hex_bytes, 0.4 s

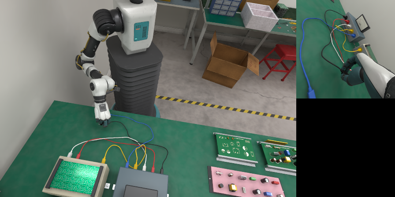R -190 804 444, -19 98 -10, 44 -1 -90, 8, tips 14 36 124, 24 58 126, 6 60 125, -10 41 57, -22 41 52. Base. Camera 870, 6 78 62, 100 -8 0

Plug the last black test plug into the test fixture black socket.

7949FC74378183543AFFF8058357E68027E87FC7FD7F37FF8018097F27FB80B7F4800800800
